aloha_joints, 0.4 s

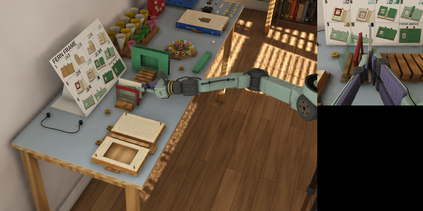R joints 46 73 -82 101 14 -59 -116, 968 36 85, 95 1 -31, 1 -100 0, 4. Torso joints 603. Base. Camera 330 1406 1220, 29 -72 -63, -92 -38 1
[0.808, 1.271, -1.425, 1.766, 0.237, -1.023, -2.020, 0.03, 0.603, 0.000, 0.000, 0.000]

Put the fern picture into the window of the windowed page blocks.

[0.866, 1.356, -1.353, 1.938, 0.359, -1.164, -2.038, 0.00, 0.603, 0.000, 0.000, 0.000]
